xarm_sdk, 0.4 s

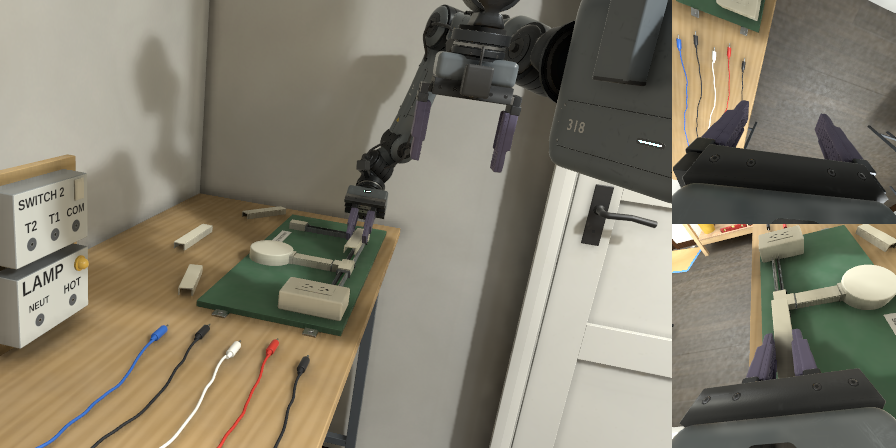R 216 -517 52, 43 68 -59, 85 -53 0, 25. L 319 -21 334, 1 -3 -100, -91 42 -2, 94. Base. Camera 731 614 451, -36 -89 -29, -93 34 12
right.set_servo_cartesian([216.0, -516.8, 51.6, 179.8, -53.7, 57.9])
right.set_gripper_position(226)
left.set_servo_cartesian([318.6, -20.6, 334.1, -178.8, -1.3, -114.6])
left.set_gripper_position(850)
base.move(0.0, 0.0, 0.0)

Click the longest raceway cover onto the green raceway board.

right.set_servo_cartesian([214.5, -518.5, 46.2, 180.0, -53.6, 57.7])
right.set_gripper_position(155)
left.set_servo_cartesian([318.8, -20.8, 334.2, -178.8, -1.3, -114.6])
base.move(-0.1, 0.0, 0.0)
